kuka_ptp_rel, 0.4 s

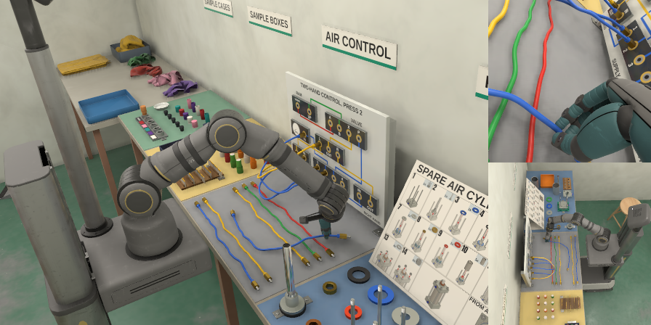R joints 19 55 -10 83 -122 -57 54, 517 -106 29, 0 -1 -100, 47 88 -1, 2, tips 13 32 103, 18 48 105, 3 47 105. Torso joints 581. Base. Camera -78 -1028 881, 33 81 -48, 89 -44 -12

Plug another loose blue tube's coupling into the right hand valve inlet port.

PTP_REL {A1 -0.01, A2 1.29, A3 -0.01, A4 -0.82, A5 0.47, A6 0.25, A7 -0.44}
GRIP(0.0)
